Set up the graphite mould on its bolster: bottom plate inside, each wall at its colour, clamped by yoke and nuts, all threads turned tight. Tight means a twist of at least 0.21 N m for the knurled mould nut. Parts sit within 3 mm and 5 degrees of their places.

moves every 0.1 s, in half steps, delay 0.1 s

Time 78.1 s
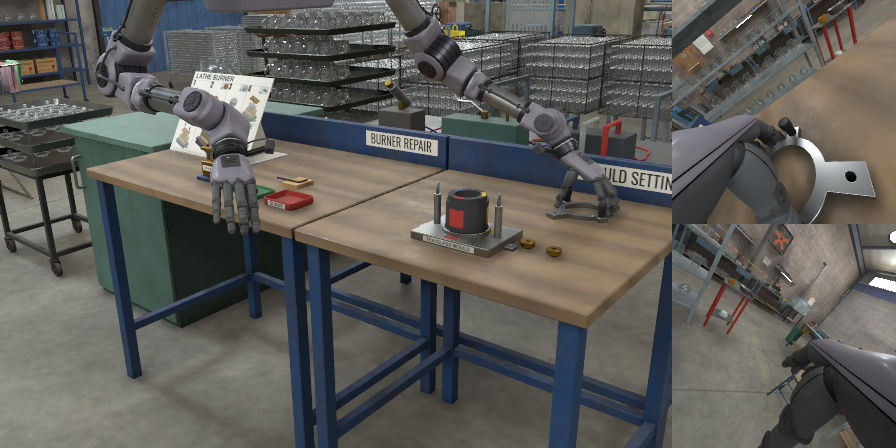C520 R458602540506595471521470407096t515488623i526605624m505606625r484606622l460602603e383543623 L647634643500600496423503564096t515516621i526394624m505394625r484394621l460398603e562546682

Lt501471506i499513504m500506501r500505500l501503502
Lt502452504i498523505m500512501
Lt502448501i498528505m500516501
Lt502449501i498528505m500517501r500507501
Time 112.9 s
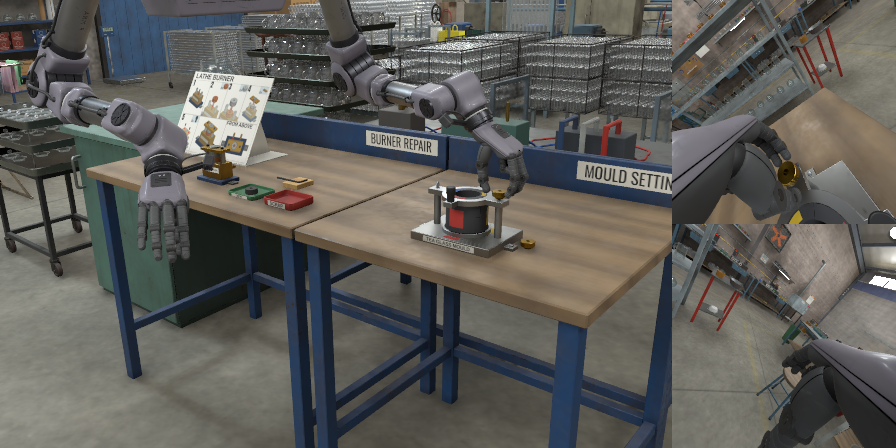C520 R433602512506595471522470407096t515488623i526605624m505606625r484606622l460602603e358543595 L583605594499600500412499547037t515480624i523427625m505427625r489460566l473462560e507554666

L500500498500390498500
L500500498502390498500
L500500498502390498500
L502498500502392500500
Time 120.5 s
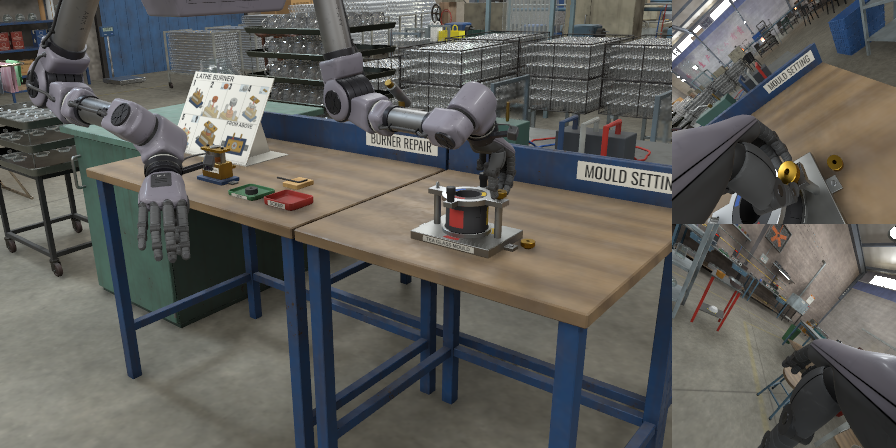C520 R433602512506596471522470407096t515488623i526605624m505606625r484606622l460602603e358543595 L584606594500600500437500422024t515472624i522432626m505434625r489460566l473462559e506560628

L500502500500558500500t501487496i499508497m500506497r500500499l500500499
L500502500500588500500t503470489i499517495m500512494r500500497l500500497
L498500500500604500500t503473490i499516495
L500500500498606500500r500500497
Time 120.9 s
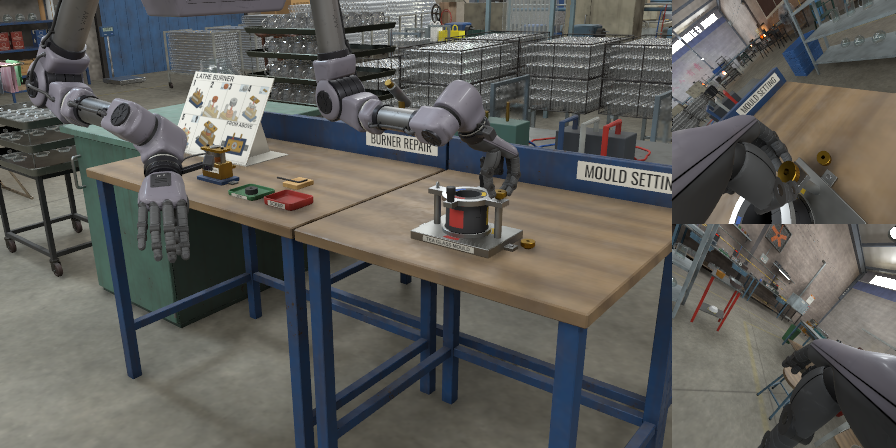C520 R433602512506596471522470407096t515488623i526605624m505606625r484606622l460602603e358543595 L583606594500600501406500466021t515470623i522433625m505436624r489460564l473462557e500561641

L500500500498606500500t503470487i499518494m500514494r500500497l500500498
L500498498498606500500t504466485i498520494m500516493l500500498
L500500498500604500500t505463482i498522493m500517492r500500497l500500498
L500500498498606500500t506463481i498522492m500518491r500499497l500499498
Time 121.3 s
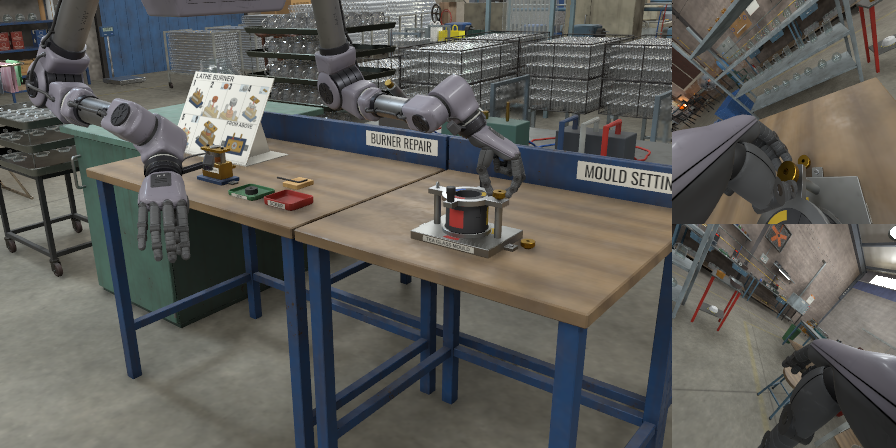C520 R433602512506596471522471407096t515488623i526605624m505606625r484606622l460602603e358543595 L584606594500600501408500540020t514470623i522434625m505436624r489460560l473462554e505556663

L500500498498606502500t506465483i498520493m500517492l500499498
L500500498500606502500t506468485i499518493m500515493r500499497l500499498
L498500498500604502500t506470487i499517494m500514494r500499498l500499498
L498500498498606502500t506472489i499515495m500512495
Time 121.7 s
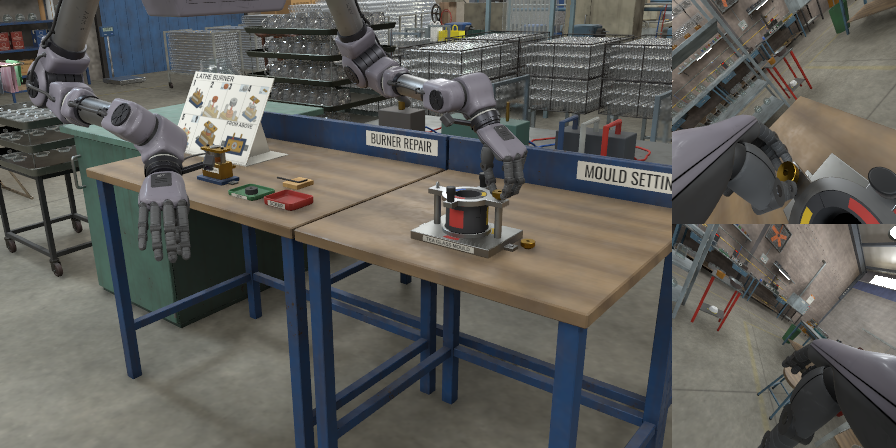C520 R433602512506596471522470407096t515488623i526605624m505606625r484606622l460602603e358543595 L584606594501600501460499592020t514470623i522434625m505436624r488458557l472461552e522544676

L498500498498606502500t505473489r500499499l500499499
L498500498500606502500t505474490r500499499
L496500498500608502500m500511496
L496498498500606502500t504473489m500511495
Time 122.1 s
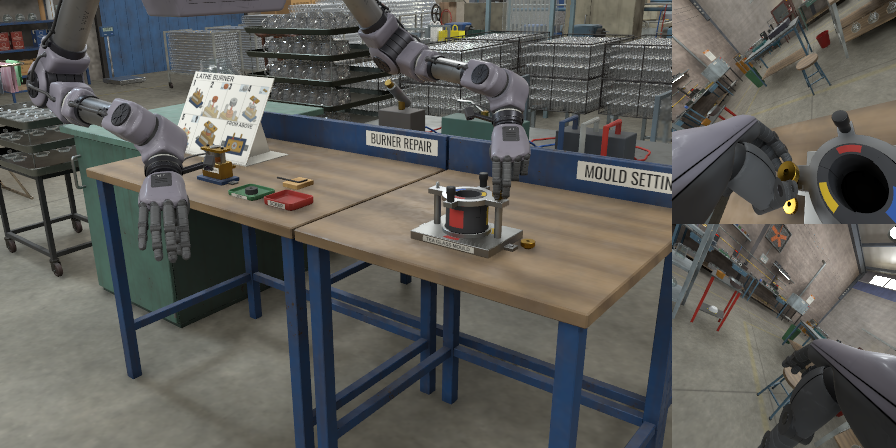C520 R433602512506595471522470407096t515488623i526605624m505606625r484606622l460602603e358543595 L584606594501600501533499594021t515470623i522434625m505436624r488457556l472460551e537540669

L496500498500608502500t504472489m500512495
L496500498500606502500
L496500498502606502500
L496498498502600502500
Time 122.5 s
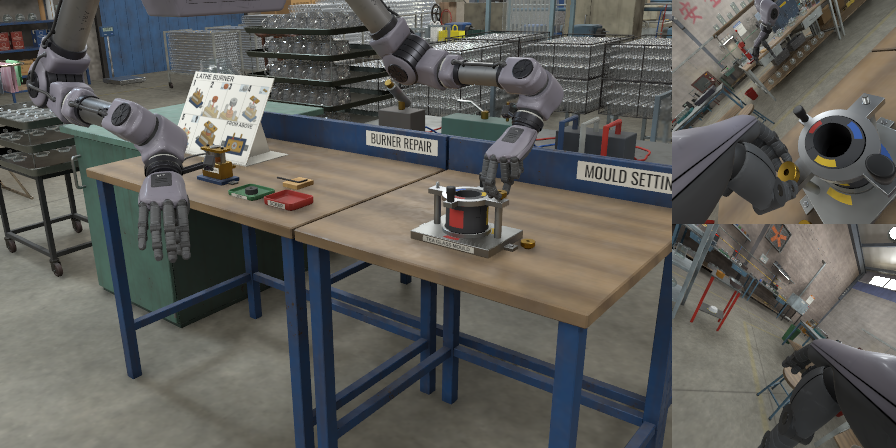C520 R433602512506595471522470407096t515488623i526605624m505606625r484606622l460602603e358543595 L584606594501600499589500545021t515470624i522434625m505436624r488457556l472460551e542544646

L494498498502564502500
L494498498502528500500
hold
hold
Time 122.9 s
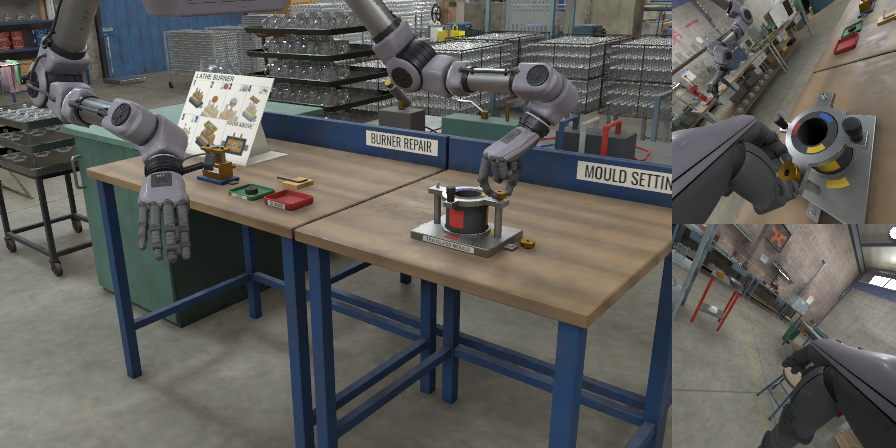C520 R433602512506595471522470407096t515488623i526605624m505606625r484606622l460602603e358543595 L584606594500600499598500518021t516471624i522434625m505437624r488457556l472460551e542545636

L496496500502498500500t502478493i499511497m500507497
L496496500502494500500t501492498i500504499m500503499
L496496500502484500500t501500500i500499500m500499500
L496496500502470500500t501500500
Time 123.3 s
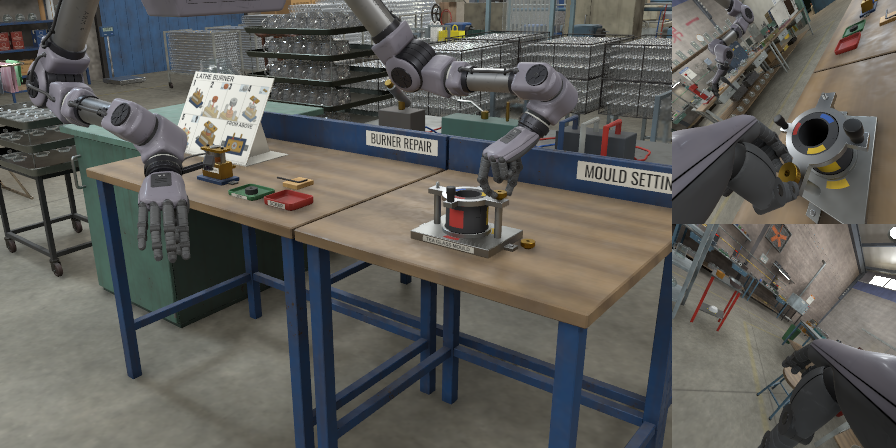C520 R433602512506595471522470407096t515488623i526605624m505606625r484606622l460602603e358543595 L584606594500600500597500522023t515474624i522434625m505436625r488457556l472460551e542545638

L498498502502440500500i500499500m500499500
L500500502500412500500t500499499i500498500m500498500
L498502504500394500500t500501499i500496500m500496500
L496502502500390500500t500506499i501493500m500493500r500501503l500501502
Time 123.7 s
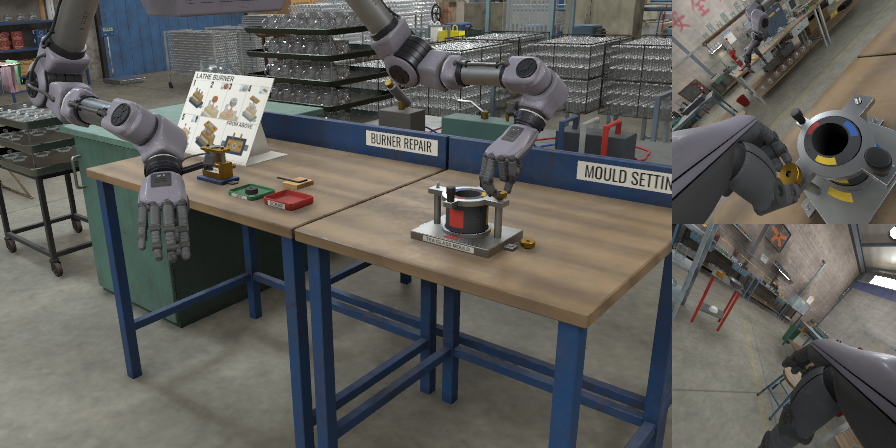C520 R433602512506596471522470407096t515488623i526605624m505606625r484606622l460602603e358543595 L584605594501600501572499569027t515475624i522432625m505434625r488457556l472460551e541543656

L496502500498392500500t500506500i500495500m500493500r500501505l501502505
L498502498498392500500t500504500r500501505l501502506
L498500500498388498500t500501501m500498501r500501506l500501505
L498500498498390498500r500501505l500500504
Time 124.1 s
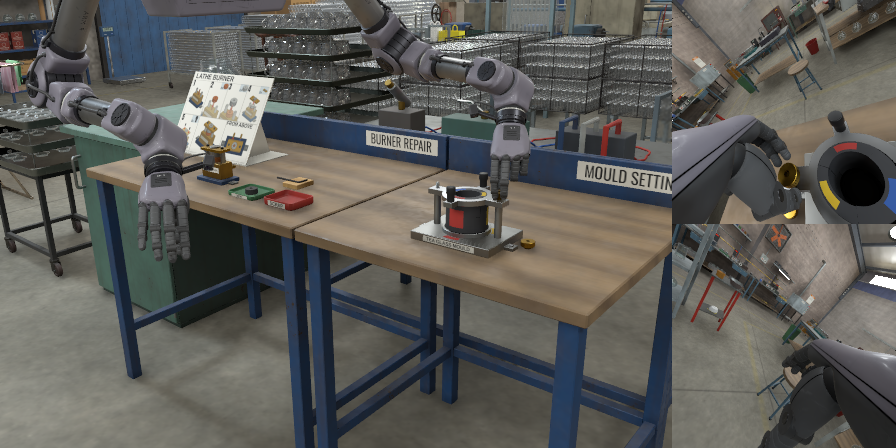C520 R433602512506596471522470407096t515488623i526605624m505606625r484606622l460602603e358543595 L584606594500600502505498600038t515480624i523427625m505427625r488459561l473462557e533540674

L498500498496390498500r500501504
L498500498498392498500t500499500
L498498498498392498500r500501501
L498500498500390496500
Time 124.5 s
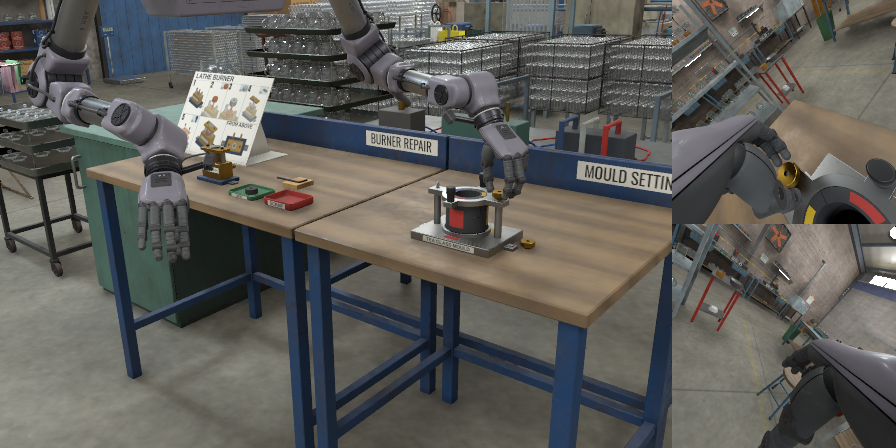C520 R433602512506596471522470407096t515488623i526605624m505606625r484606622l460602603e358543595 L584606594498600501435499576037t515479624i523427625m505427626r489460565l473462559e516548673

L500500498500390496500r500500501
L498500498500392498500
L500498498500390498500
L500498498502392498500
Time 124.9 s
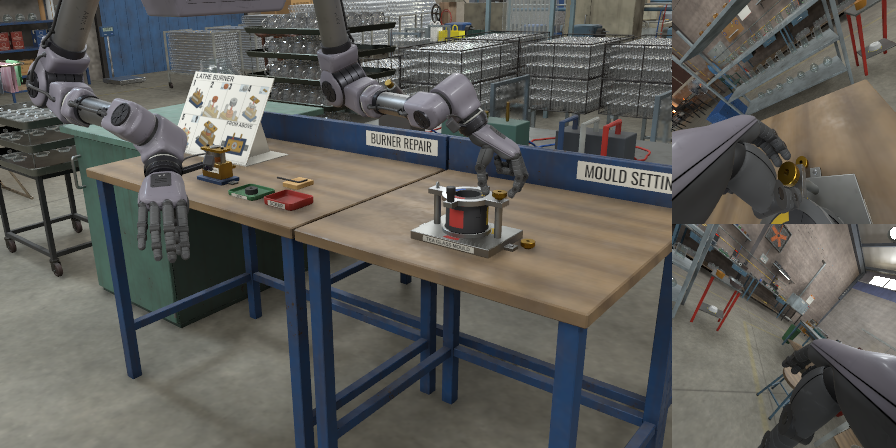C520 R433602512506595471522470407096t515488623i526605624m505606625r484606622l460602603e358543595 L583606594499600499401499510037t515479624i523427625m505427626r489460566l473462559e502559655

L500498498502392498500
L500498498502390498500
L500498500502390498500
L500496498502398498500
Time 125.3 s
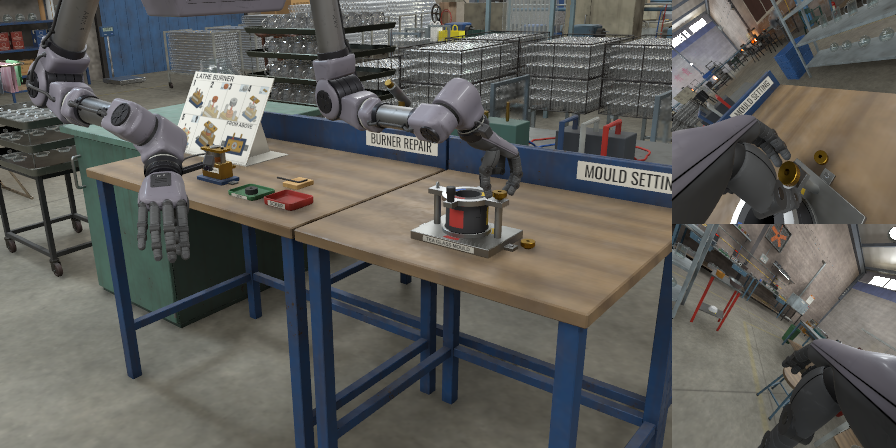C520 R433602512506595471522470407096t515488623i526605624m505606625r484606622l460602603e358543595 L583606594499600499421499439037t515479624i523427625m505427626r489460566l473462559e503561634

L500496500502432498500
hold
L498500502502494500500
hold
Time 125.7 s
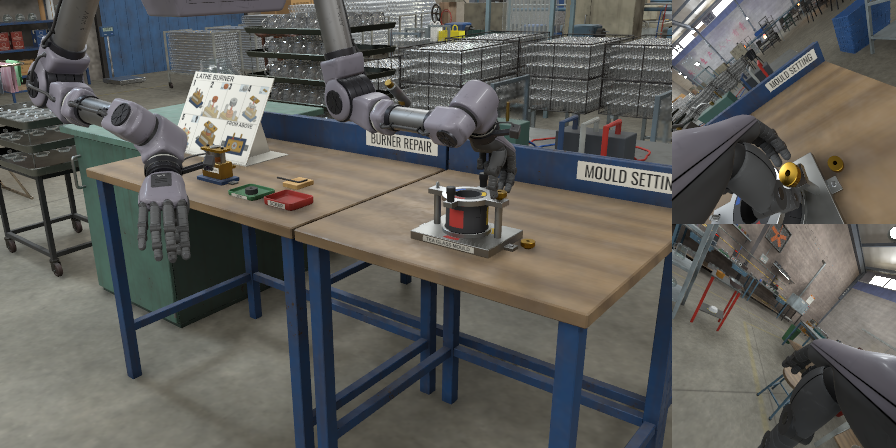C520 R433602512506596471522470407096t515488623i526605624m505606625r484606622l460602603e358543595 L583605594500600500442500418037t515479624i523427625m505427626r489460566l473462559e507560627

L500500498
Lt500498500i500501500m500502500
L500504500t500495500i500504500m500506500
L500506500500502500500i499507500
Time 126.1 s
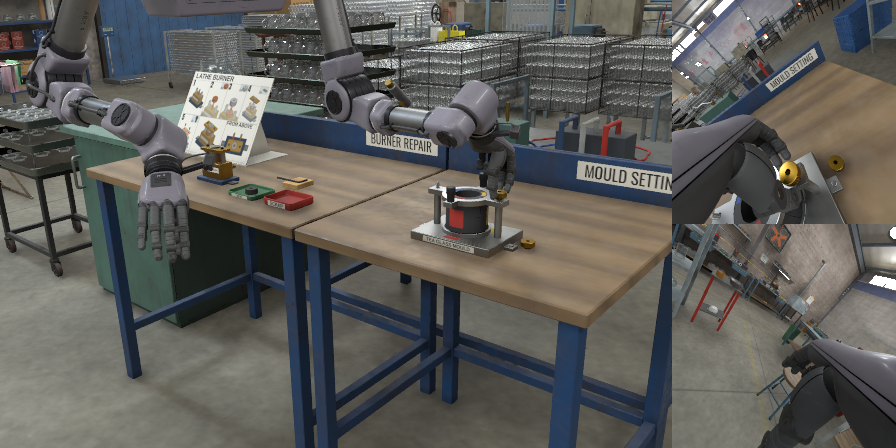C520 R433602512506596471522470407096t515488623i526605624m505606625r484606622l460602603e358543595 L583606594500600500442500418034t515477624i523428625m505429626r489460566l473462559e507560627

L500504500500504500500t500496500i499509500m500506500
L500502500500508500500t500496500i500504500m500505500
L500500500500516498500t500496500i500498500
L498500498500530500500t500499500m500501499
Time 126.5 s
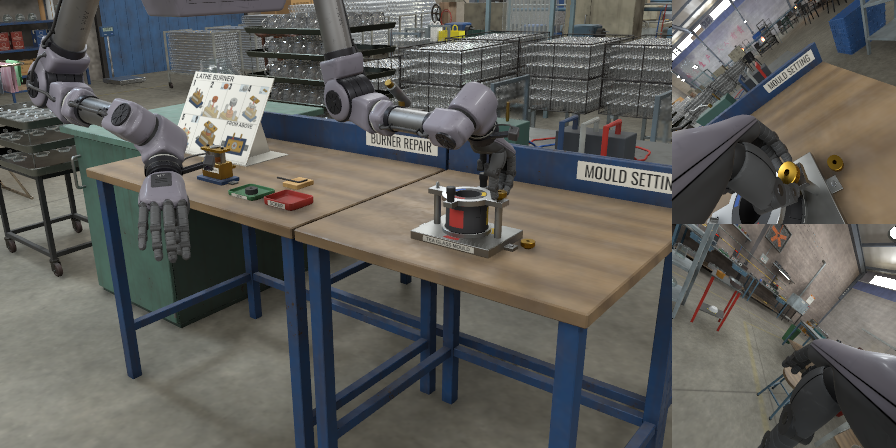C520 R433602512506596471522470407096t515488623i526605624m505606625r484606622l460602603e358543595 L584606594500600500437500422025t515473625i522432625m505435626r489460566l473462559e506560628

L498502498500558500500t501485495i499510497m500509496r500500499l500500499
L500500500500588500500t502472490i499518496m500516493r500500497l500500497
L500500502500604500500t501480493i499513497m500513495
L500500500498608500500t502478492i499513496m500514494r500500497
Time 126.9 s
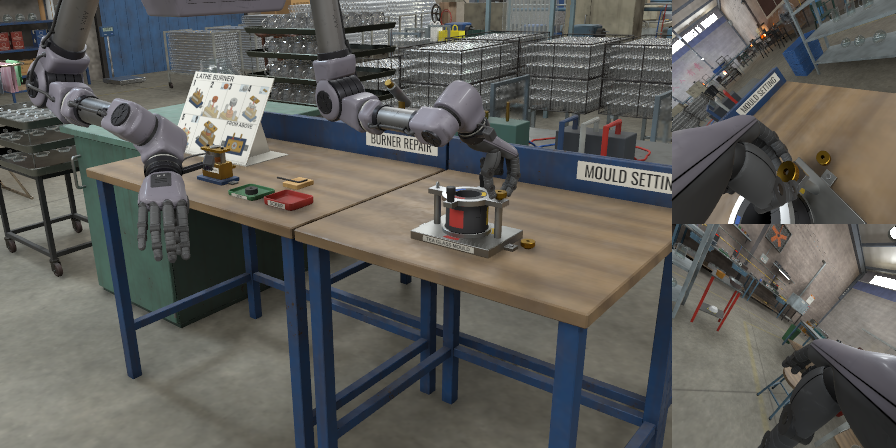C520 R433602512506596471522470407096t515488623i526605624m505606625r484606622l460602603e358543595 L584606594500600501406500467021t516471624i522434625m505435625r489460564l473462557e500561641

L500500500498604500500t502474490i499514496m500515494r500500497l500500498
L500500500498606500500t503471488i499515495m500516493l500500498
L500498500500608500500t503468487i499516495m500517492r500500497l500500498
L500498500498608500500t503467485i499517494m500518491r500500497l500499498
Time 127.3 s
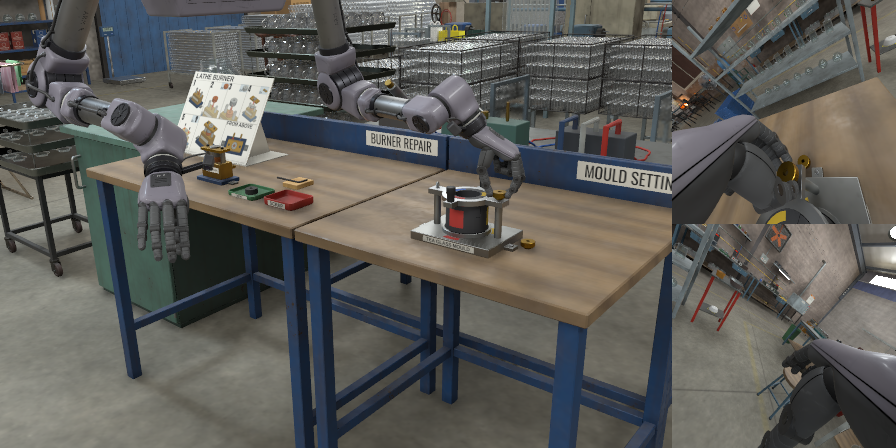C520 R433602512506596471522471407096t515488623i526605624m505606625r484606622l460602603e358543595 L584606594500600501408500540020t515471624i522435625m505436625r489460561l473462555e505556663

L500500498498606502500t503468486i499516494m500518492l500499498
L500498498500606502500t503471488i499515495m500516493r500499497l500499498
L500498498500606502500t503473489i499513496l500499498
L500500498498606502500t503474490i499512496m500515494
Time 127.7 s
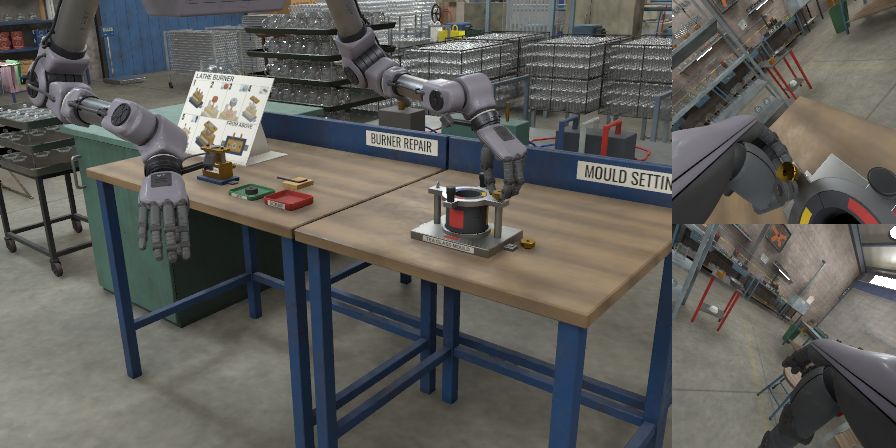C520 R433602512506596471522470407096t515488623i526605624m505606625r484606622l460602603e358543595 L584607594501600501460499592021t514471624i522436625m505436625r488459557l472461552e522545676

L500500500498606502500t503475491i499511497m500513494r500499499l500499499
L498498498500606502500t503476492i499510497m500513495
L498498498500606502500t503477492m500512495r500498499
L498498498500606502500
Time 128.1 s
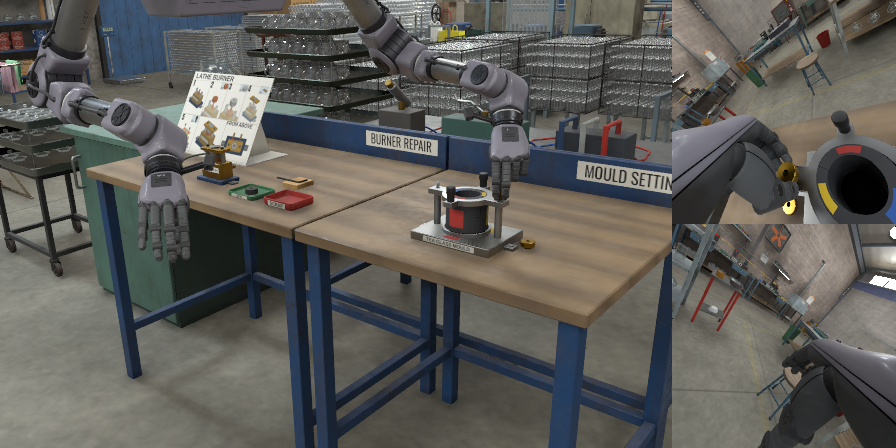C520 R433602512506595471522470407096t515488623i526605624m505606625r484606622l460602603e358543595 L584606594501600501534499594021t515472624i522435625m505436625r488458556l472460551e537540669

L498500498500606502500t502478492
L498500498502608502500
L498498498502608502500m500511495
L498498498502600502500t502476492m500512495
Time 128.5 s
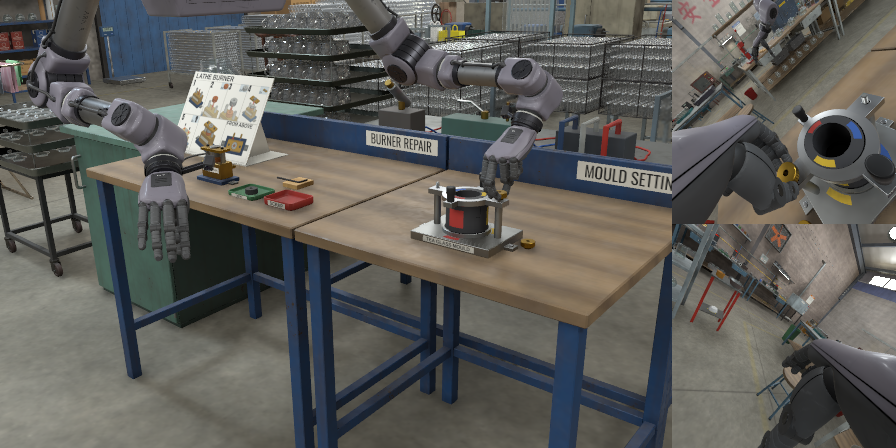C520 R433602512506595471522470407096t515488623i526605624m505606625r484606622l460602603e358543595 L584607594501600499589499545021t515472624i522435625m505436625r488457556l472460551e542544646

L496498496504564502500t502475491i499511497
L496498496504528502500t502474491
L496498498
Lt501475492
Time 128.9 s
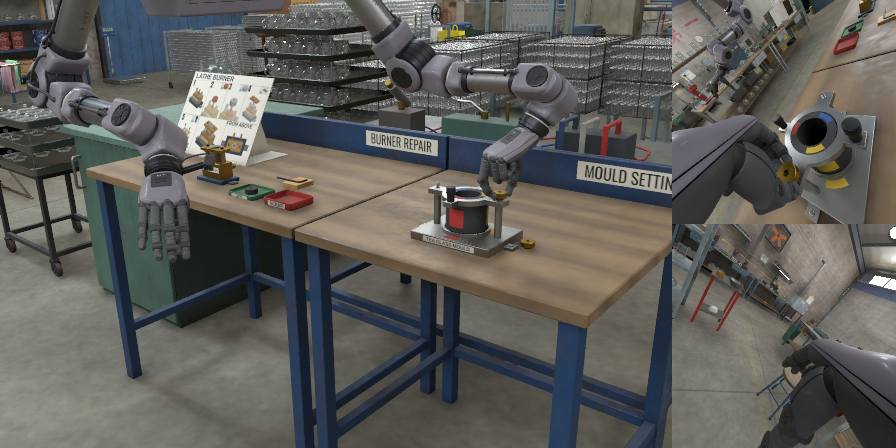C520 R433602512506595471522470407096t515488623i526605624m505606625r484606622l460602603e358543595 L584606594500600499598500518021t516472624i522436625m505436625r488457556l472460551e542545636

Lt501481494i499508497m500509496
L496496498502498500500t500493498i500503499m500503499
L496494498502494500500t501500500i500499500m500499500
L498494498502486500500
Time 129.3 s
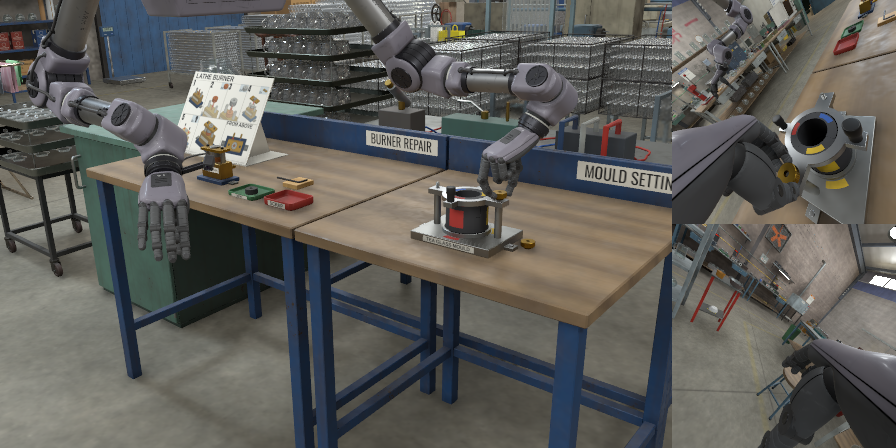C520 R433602512506596471522470407096t515488623i526605624m505606625r484606622l460602603e358543595 L584606594500600500598500519023t515474624i522436625m505436625r488457556l472460551e542545637

L500496498500472500500t500499500i500498500m500499500
L500500500500440500500t500499499m500499500
L500500502500412500500t500501499i500497500m500497500
L498500502500396500500t500505499i501493500m500492500r500501503l500501502
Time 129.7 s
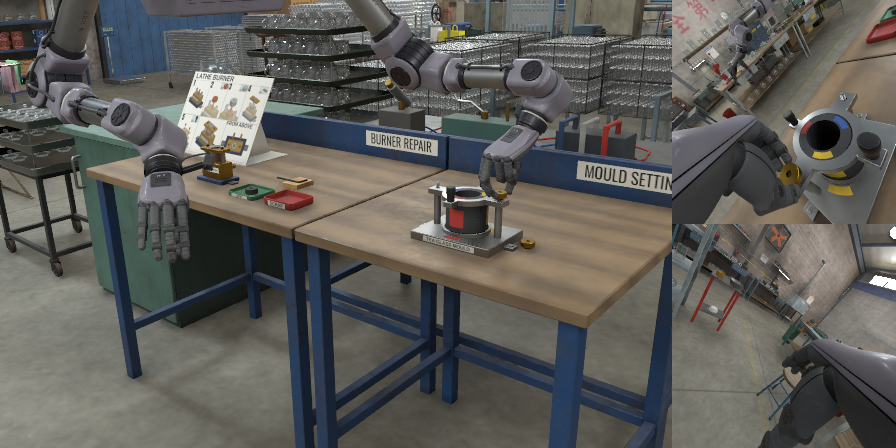C520 R433602512506596471522470407096t515488623i526605624m505606625r484606622l460602603e358543595 L584606593501600500584499554026t516475624i522433625m505434625r488457556l472460551e542544649

L498500502500390500500t500506500i501494500r500503506l500501504
L498502500498390500500t499503501r500503506l500501504
L498502500498392500500r500502506l500501505
L498500500498394500500r500501505l500501504
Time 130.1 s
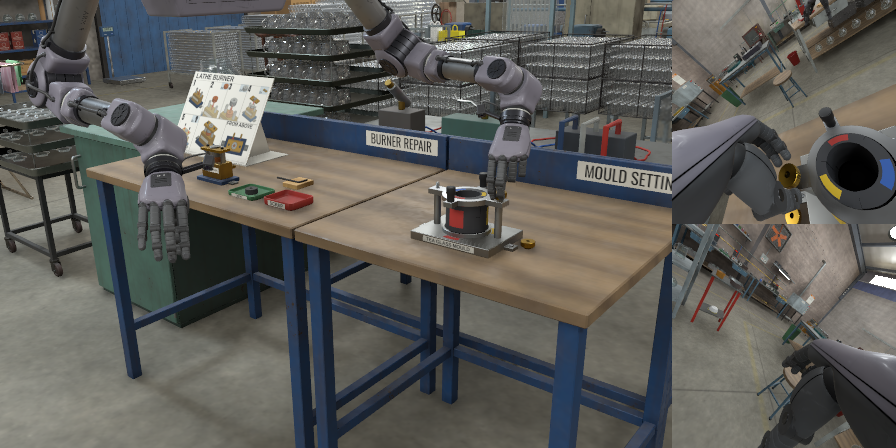C520 R433602512506596471522471407096t515488623i526605624m505606625r484606622l460602603e358543595 L584606594500600502522498597038t515480624i523427625m505427625r489460562l473461556e535540671

L498500500498394498500l500501503
L498500500498392498500r500500502l500501502
L498502498498392498500
L500500498498390496500
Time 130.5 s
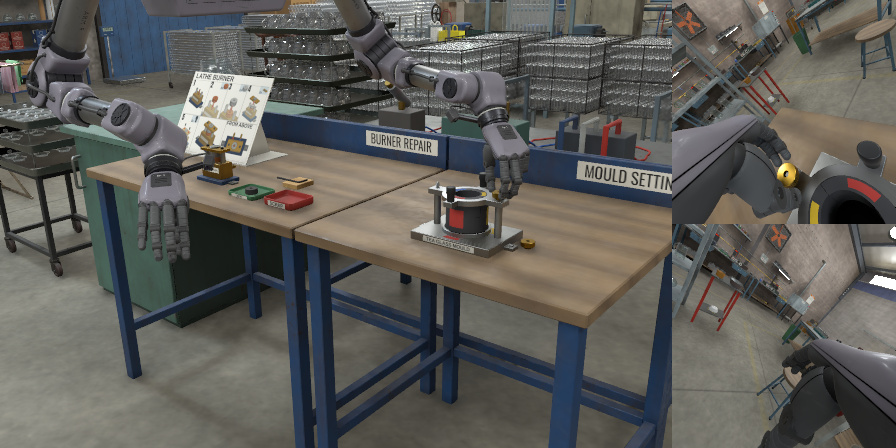C520 R433602512506596471522470407096t515488623i526605624m505606625r484606622l460602603e358543595 L583606594499600500450499586037t515479625i523427625m505427625r489460566l473462559e520546676

L500500500500394496500
L502500500502390498500
L502502500502392498500
L500500498502392498500
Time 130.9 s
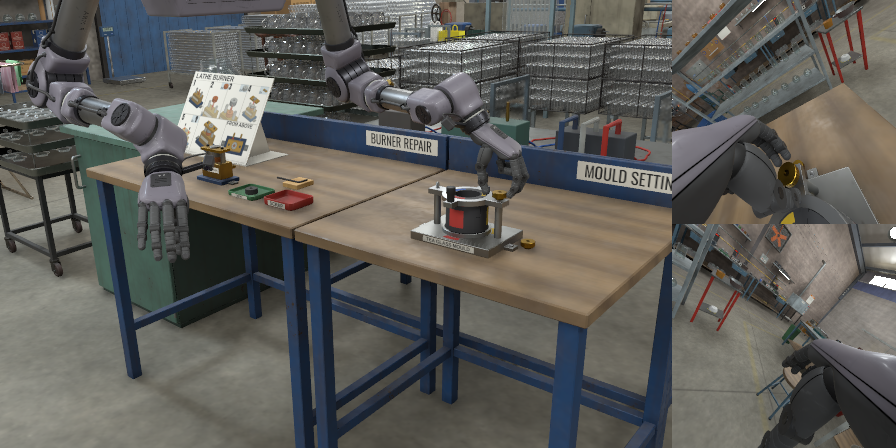C520 R433602512506595471522470407096t515488623i526605624m505606625r484606622l460602603e358543595 L584606594499600499404500529037t515479625i523427625m505427625r489460566l473462559e504557660

L498500500502392498500
L500500500502390500500
L502500500502392500500
L500500498504392500500
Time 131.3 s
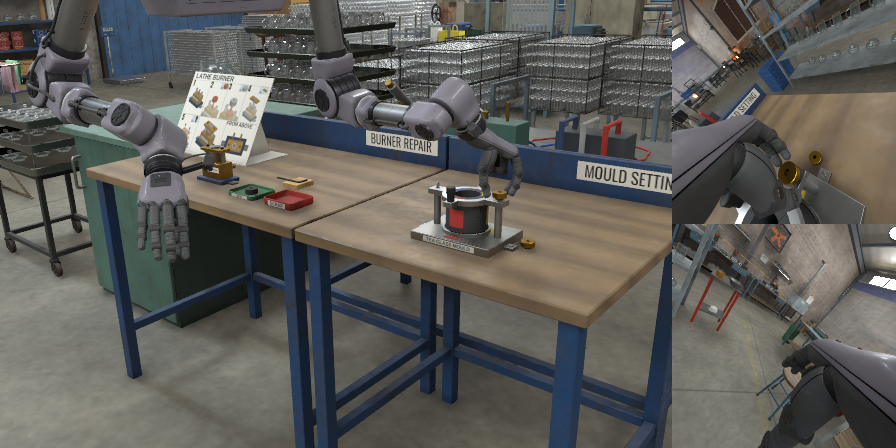C520 R433602512506595471522470407096t515488623i526605624m505606625r484606622l460602603e358543595 L584606594500600498411499454037t515479625i523427625m505427625r489460566l473462559e501561639

L498498498504400500500
L498498500504434500500
L500498500502472500500
L498500502
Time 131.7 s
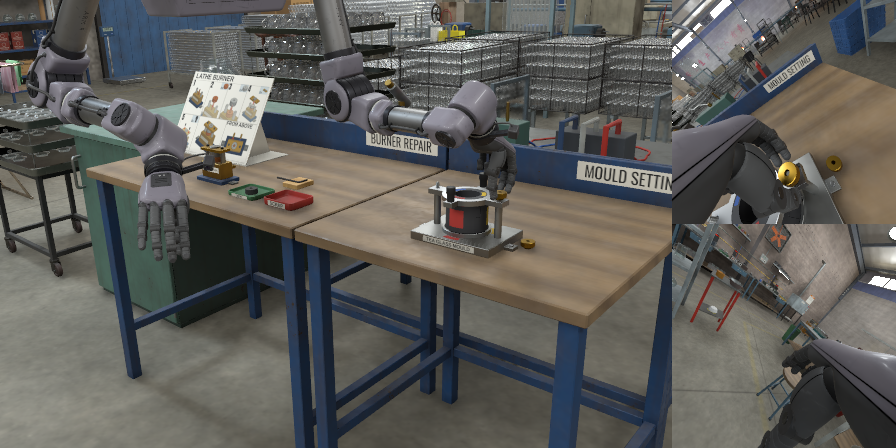C520 R433602512506595471522470407096t515488623i526605624m505606625r484606622l460602603e358543595 L584606594501600499442500419037t515479625i523427625m505427625r489460566l473462559e507560627

hold
L500500500502500500500t500497500i500501500m500502500
L500502500t500494500i500504500m500505500
L500504500500502500500i499508500m500505500
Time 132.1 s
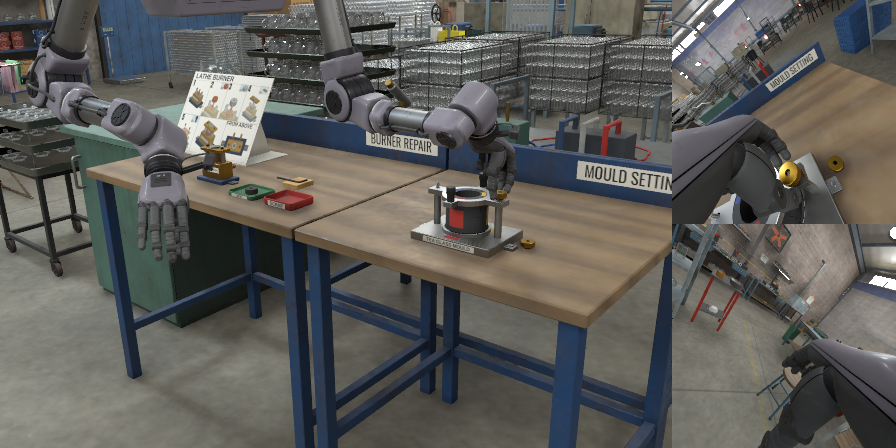C520 R433602512506595471522470407096t515488623i526605624m505606625r484606622l460602603e358543595 L583606594500600500442500418033t515477625i523428625m505429625r489460566l473462559e507560627

L500504500500504500500t500494500i499506500m500505500
L500502500500508500500t500495500i500504500m500505500
L500500500500516500500t500499500i500501500m500501500
L500500500500530500500t502485495i499507498m500506497r500500499l500500499
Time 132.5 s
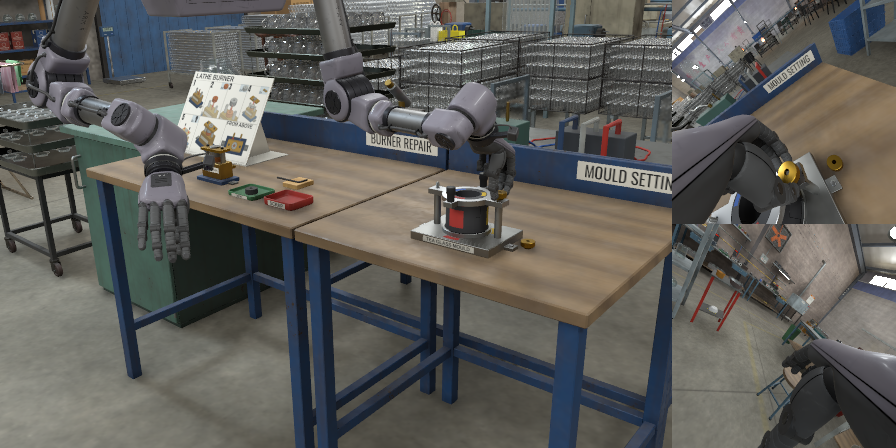C520 R433602512506595471522470407096t515488623i526605624m505606625r484606622l460602603e358543595 L584606594500600500437500422025t515473625i522432625m505434626r489460566l473462559e506560628

L500502500500558500500t503473489i499514495m500512494r500500497l500500497
L500502500500588500500t503471488i499515495m500513494
L500500502500602500500t503471489i499516495m500513495r500500497
L500498500500606500500t503469487i499518494m500514494r500500497l500500498
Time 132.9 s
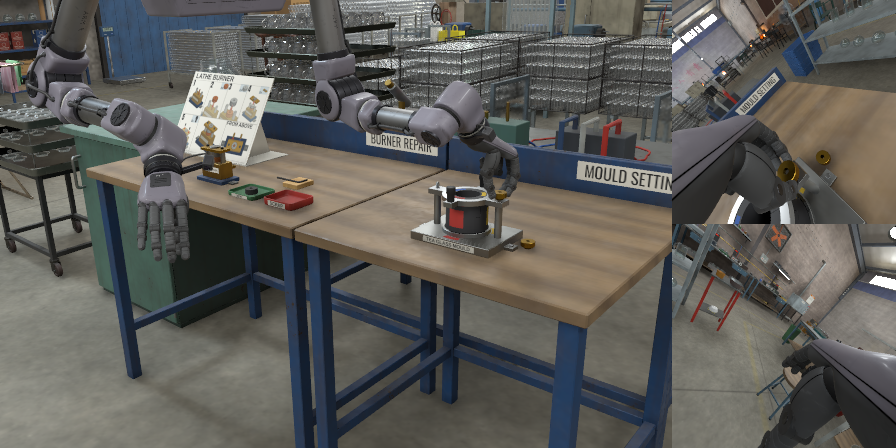C520 R433602512506596471522470407096t515488623i526605624m505606625r484606622l460602603e358543595 L583607594500600501406500466020t515470624i522434625m505436624r489460563l473462557e500561641

L500498500500606500500t504465484i498520493m500516493l500500498
L500500498498606500500t505462481i498522492m500517492r500500497l500500498
L500500498498606500500m500518492r500499497l500499498
L500498498498604502500t506464483i498521493m500517493l500499498
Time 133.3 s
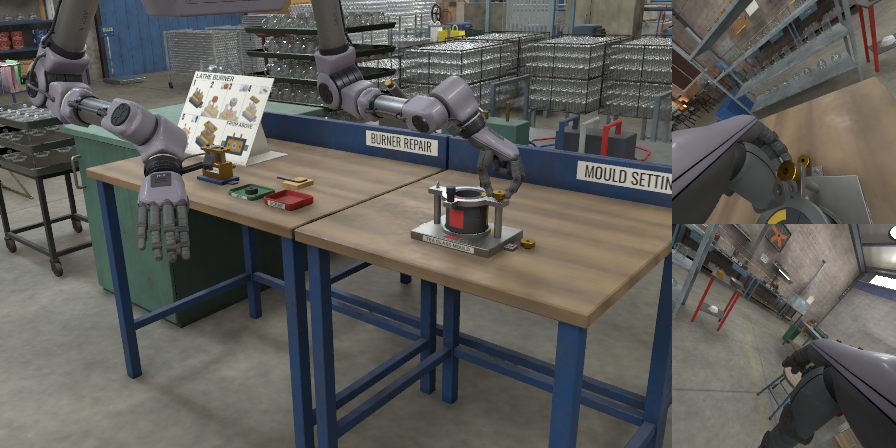C520 R433602512506596471522471407096t515488623i526605624m505606625r484606622l460602603e358543595 L583607594500600501408500540020t514469624i522434625m505436624r489460559l473462554e505556663

L500498498500604502500t506466484i498520493m500516493r500499498l500499498
L500500496500608502500t505469487i499518494m500514494r500499498l500499498
L498500496498608502500t504472489i499516495m500512495
L498500496498606502500t504473490i499515496r500499499l500499499
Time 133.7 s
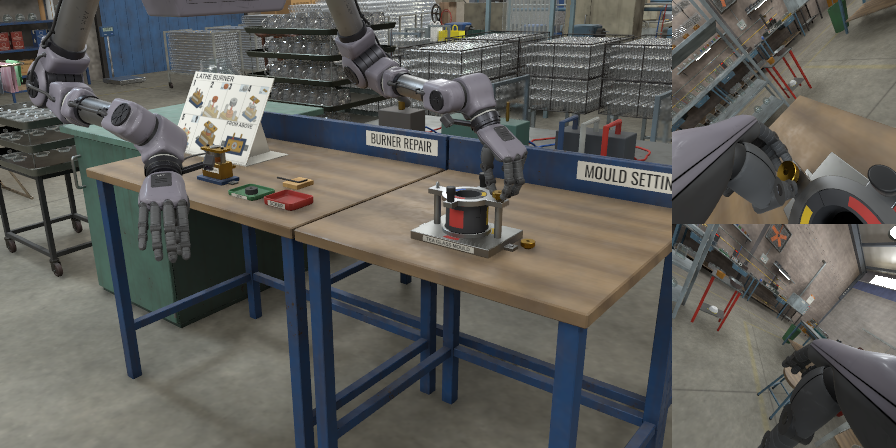C520 R433602512506596471522470407096t515488623i526605624m505606625r484606622l460602603e358543595 L584607594501600501460499592020t514470624i522434625m505436624r488458557l472461552e522545676

L498500496498606502500t504475491i499514496m500510496r500499499l500499499
L496500496500606504500t504477491i499513496r500499499
L496500498500608504500t504478492i499511496m500508497
L496500496500608502500t503479493i499511497m500507497
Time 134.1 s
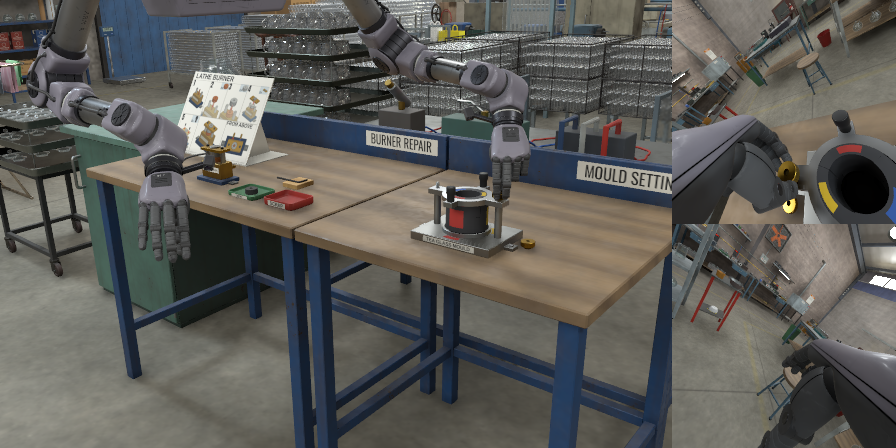C520 R433602512506595471522470407096t515488623i526605624m505606625r484606622l460602603e358543595 L584607594501600501534499594021t515471624i522434625m505436624r488457555l472460551e537540669

L494500498500606502500t503475491i499512496m500509496
L494500498502608502500t503472489i499514495m500510496
L496500498502608502500t504471489i499515495
L494498498502600504500m500511495
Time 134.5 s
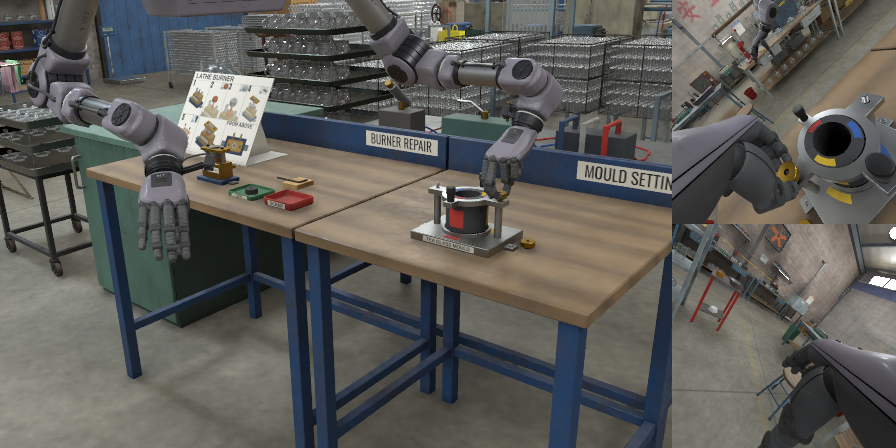C520 R433602512506595471522470407096t515488623i526605624m505606625r484606622l460602603e358543595 L584607594501600499589499546020t515471624i522435625m505437624r488457555l472460551e542544646

L494498498504568504500t504470488i499515495
L494498498504526502500
L494498500t503471488m500509496
hold
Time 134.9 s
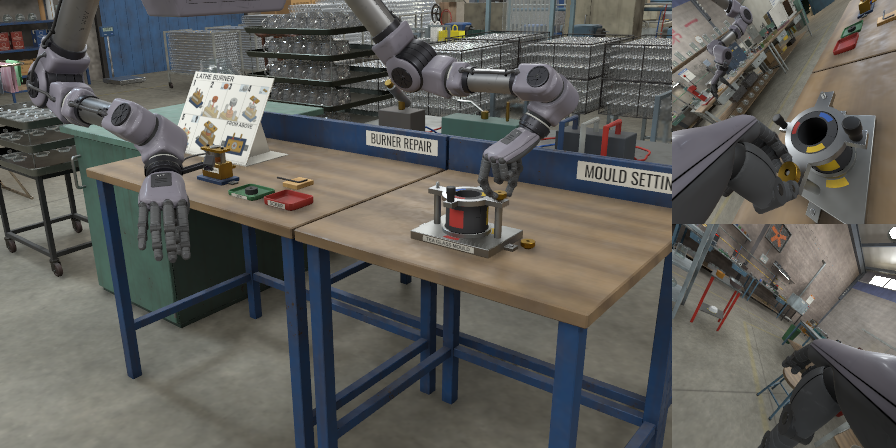C520 R433602512506595471522470407096t515488623i526605624m505606625r484606622l460602603e358543595 L584607594500600500598500518020t515471624i522435625m505437624r488457555l472460551e542545636

Lt502478493i499510497m500507497
L494496500502498500500t501492498i500504499m500502499
L494496500502494500500t500501500i500499500m500499500
L496496500502486500500
L498498500502472500500i500498500m500499500
